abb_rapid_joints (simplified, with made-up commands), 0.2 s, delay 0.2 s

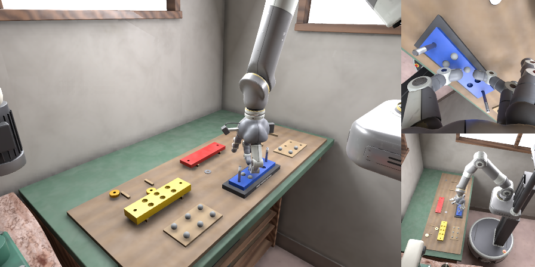R joints -8 39 -1 127 -1 15 39, 461 52 52, 0 0 -100, 79 -61 0, 20, tips 0 -23 157, 30 116 164, 0 20 160, -30 113 166. Torso joints 824. Base. Camera -1 708 516, 67 -62 -40, -68 -73 0
MoveAbsJ [-8.3,39.5,-1.0,127.4,-1.2,15.2,38.7], v10, fine, tool0;
g_MoveTo 19.6;
Set_thumb [0.0,-23.0,157.5];
Set_index [30.3,116.2,163.7];
Set_middle [0.0,19.9,159.9];
Set_ring [-30.3,113.0,166.1];
Set_torso [824.0];
Set_base [0.0,0.0,0.0];

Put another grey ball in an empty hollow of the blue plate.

MoveAbsJ [-1.0,31.2,-0.9,129.7,-4.4,22.2,31.0], v300, fine, tool0;
g_MoveTo 19.9;
Set_thumb [0.0,-22.7,157.8];
Set_index [30.3,124.2,157.7];
Set_middle [0.0,20.1,159.2];
Set_ring [-30.3,124.4,157.1];
